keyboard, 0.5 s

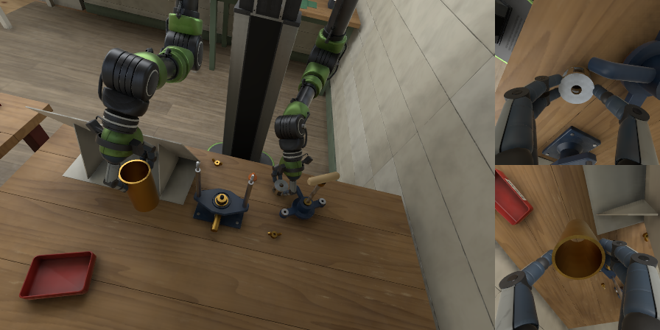R -199 493 325, 0 100 0, 39 0 92, 61, tips 0 -39 145, 12 39 146, -12 39 147. L 225 698 461, 0 100 0, 39 0 -92, 44, tips 0 30 145, 12 -30 146, -12 -31 147. Base. Camera 742, 11 79 61, 99 -14 0

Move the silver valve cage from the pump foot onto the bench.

R> x15 L> f1 x15 thumb 0 2 0 index 0 -3 0 middle 0 -3 0
